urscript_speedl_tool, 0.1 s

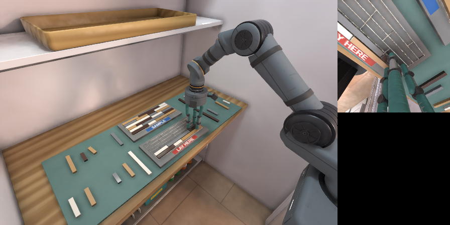R 147 564 644, 5 100 -5, -69 7 72, 35. Camera 612, 2 61 79, 100 -4 0

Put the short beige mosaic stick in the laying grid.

speedl(in_tool([0.000, -0.003, -0.005, 0.00, 0.00, 0.00]), a=5)
rq_move(185)
